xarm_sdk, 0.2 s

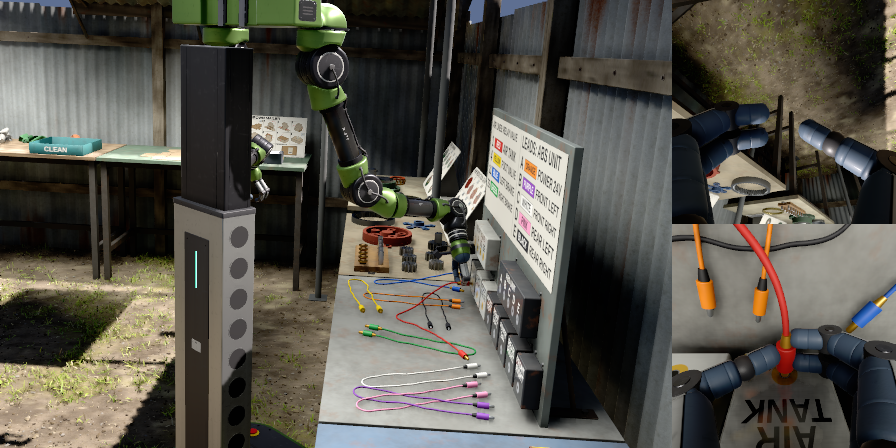R 514 -458 52, 14 -11 -98, 66 76 1, 7, tips 0 -11 126, 12 12 130, -12 13 131. L 372 420 185, 25 4 -97, -17 98 0, 24, tips 0 21 130, 12 -20 131, -12 -20 131. Base. Camera -1310 -1676 766, 69 68 -24, 71 -70 5
right.set_servo_cartesian([513.5, -458.2, 52.2, 179.6, 9.9, 139.0])
right.set_gripper_position(45)
right.move_thumb(0.0, -11.2, 126.3)
right.move_index(11.5, 12.2, 130.3)
right.move_middle(-11.5, 12.9, 130.6)
left.set_servo_cartesian([372.4, 420.2, 184.6, -180.0, 15.0, -170.0])
left.set_gripper_position(159)
left.move_thumb(0.0, 20.8, 129.7)
left.move_index(11.5, -20.0, 130.8)
left.move_middle(-11.5, -20.0, 130.8)
base.move(0.0, 0.0, 0.0)

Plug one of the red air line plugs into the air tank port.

right.set_servo_cartesian([521.9, -466.8, 53.1, 179.6, 10.0, 138.9])
right.set_gripper_position(0)
right.move_thumb(0.0, 4.3, 115.9)
right.move_index(11.5, -2.1, 122.0)
right.move_middle(-11.5, -2.3, 122.2)
left.set_servo_cartesian([372.0, 420.6, 184.5, -179.9, 15.0, -170.0])
left.set_gripper_position(157)
left.move_thumb(0.0, 20.8, 129.9)
left.move_index(11.5, -19.9, 130.9)
left.move_middle(-11.5, -19.9, 130.9)
base.move(0.1, -0.1, 0.0)
